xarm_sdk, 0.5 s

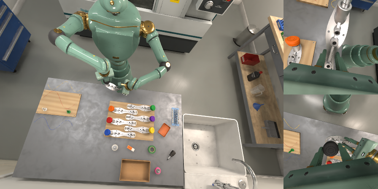R 465 -31 247, -1 0 -100, -40 92 1, 47. L 475 58 117, -7 -57 -82, -99 12 0, 27. Base. Camera 887 110 1151, -35 12 -93, -3 99 14
right.set_servo_cartesian([465.1, -30.7, 247.3, 179.5, -0.6, -156.6])
right.set_gripper_position(363)
left.set_servo_cartesian([474.7, 57.9, 116.8, 179.8, -35.4, -96.8])
left.set_gripper_position(212)
base.move(0.0, 0.0, 0.0)

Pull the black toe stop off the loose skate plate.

right.set_servo_cartesian([461.8, -64.5, 268.5, 179.7, -0.7, -157.7])
right.set_gripper_position(286)
left.set_servo_cartesian([473.7, 56.2, 80.8, 179.4, -19.6, -96.7])
left.set_gripper_position(3)
